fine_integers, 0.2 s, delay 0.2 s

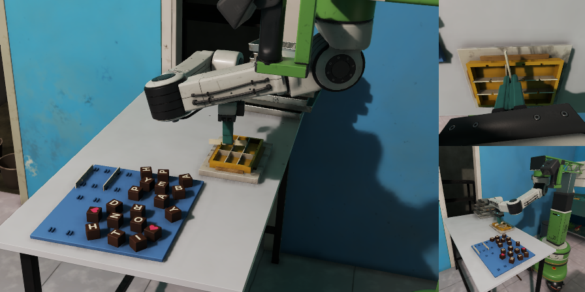R 608 -246 72, -4 0 -100, 14 -99 -1, 2. Base. Camera 289 1256 811, 20 -87 -45, -97 -24 4
60843,-24595,7164,-31279,-2218,593,162,0,0,0

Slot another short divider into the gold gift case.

57812,-26947,6468,-31348,106,815,37,-6,1,-4
